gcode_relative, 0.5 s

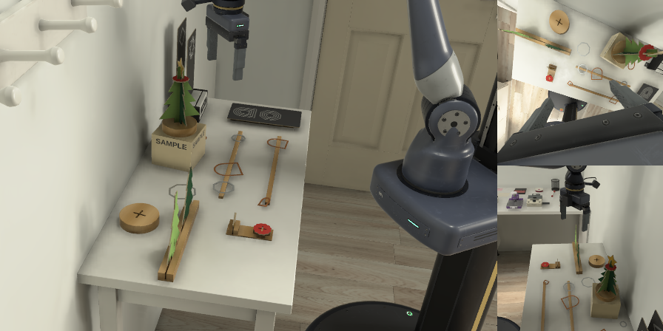R 476 -283 344, 0 0 -100, 6 -100 0, 110. Base. Camera 1043 881 867, -42 -75 -52, -89 45 8

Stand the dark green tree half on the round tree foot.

G91 G1 X0.2 Y0.8 Z0.1
M100 (base) 80.1 40.3 0.0
